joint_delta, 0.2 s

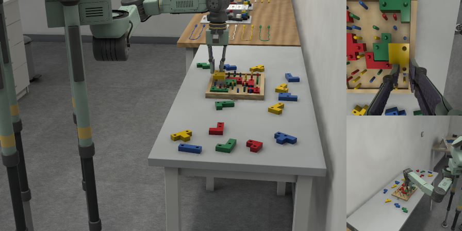R joints -73 97 78 118 76 96 66, 628 81 64, -2 -5 -100, -92 39 0, 20. Torso joints 571. Base. Camera 44 -1705 662, 21 90 -39, 97 -23 -2

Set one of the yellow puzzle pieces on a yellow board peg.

R499495505500504497502494 B500500500
